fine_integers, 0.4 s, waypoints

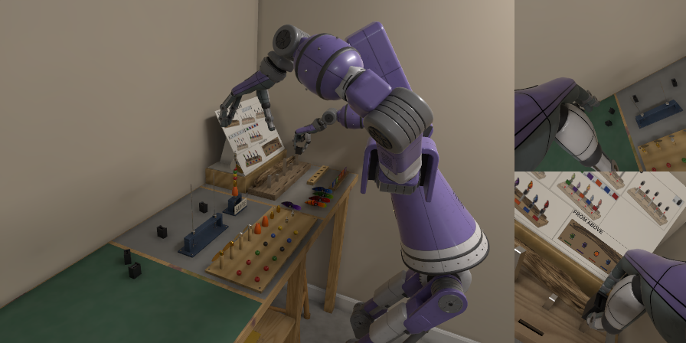R 485 -553 122, 17 -1 -99, 98 -11 17, 14, tips 15 26 124, 15 65 126, 7 45 62, -10 42 56. L 434 299 462, 0 0 -100, -100 0 0, 96, tips 15 12 123, 21 -106 124, 4 -106 125, -13 -107 122. Base. Camera 118 1155 711, 30 -88 -38, -94 -33 3
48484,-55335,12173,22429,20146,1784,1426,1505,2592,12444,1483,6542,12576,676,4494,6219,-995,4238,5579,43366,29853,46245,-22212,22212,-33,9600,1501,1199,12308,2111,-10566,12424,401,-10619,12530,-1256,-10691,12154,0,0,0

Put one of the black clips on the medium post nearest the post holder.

49453,-57691,11906,22741,19724,1677,13,1562,3656,12193,1623,5507,12308,676,4497,6211,-993,4242,5572,43342,29864,46268,-22226,22196,-7,9600,1500,1198,12308,2112,-10566,12424,401,-10620,12530,-1256,-10691,12154,0,8,3
